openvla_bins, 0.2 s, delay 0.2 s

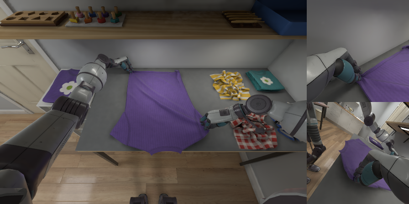R 296 137 667, -12 57 81, -98 -17 -2, 0, tips 20 48 154, 30 63 155, 6 64 154. L -187 -268 1006, 49 45 75, -30 89 -34, 0, tips 19 -48 154, 31 -61 154, 6 -63 156. Base. Head 0 54. Camera 1488, 0 -58 -81

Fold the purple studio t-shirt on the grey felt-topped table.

119 120 126 128 128 128 0 128 128 128 128 128 128 128 128 128 128 128 128 128 128 128 0 128 128 128 128 128 128 128 128 128 128 128 128 128 128
